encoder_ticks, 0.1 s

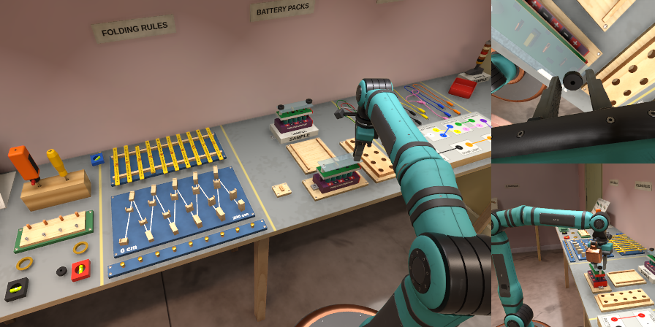R joints 47 -10 104 0 86 101, 391 -361 123, 0 0 -100, 52 -85 0, 35. Camera 63 454 809, 54 -51 -67, -69 -72 -2
2588,1931,3237,2047,3026,3200,35

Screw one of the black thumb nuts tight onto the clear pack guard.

2587,1928,3239,2047,3020,2802,35
